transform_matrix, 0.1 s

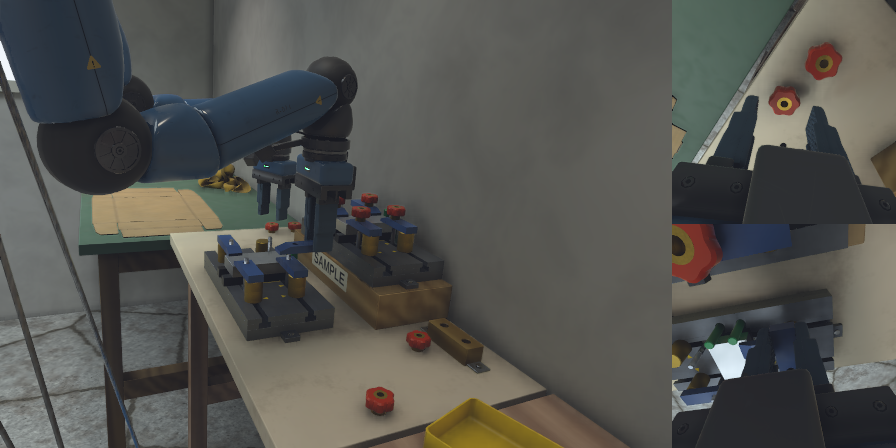R 443 -82 827, 0 0 -100, -1 -100 0, 22. L 515 319 762, 0 0 -100, 42 -91 -1, 48. Base. Camera 141 -702 1046, 45 85 -27, 89 -45 8
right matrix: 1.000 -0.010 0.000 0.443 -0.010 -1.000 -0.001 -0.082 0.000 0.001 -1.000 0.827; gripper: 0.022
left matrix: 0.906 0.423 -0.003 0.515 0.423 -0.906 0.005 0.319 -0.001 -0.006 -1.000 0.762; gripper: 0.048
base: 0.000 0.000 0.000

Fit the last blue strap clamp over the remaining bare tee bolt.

right matrix: 0.927 0.374 0.000 0.437 0.374 -0.927 -0.001 -0.043 0.000 0.001 -1.000 0.828; gripper: 0.000
left matrix: 0.906 0.423 -0.003 0.515 0.423 -0.906 0.004 0.319 -0.001 -0.005 -1.000 0.762
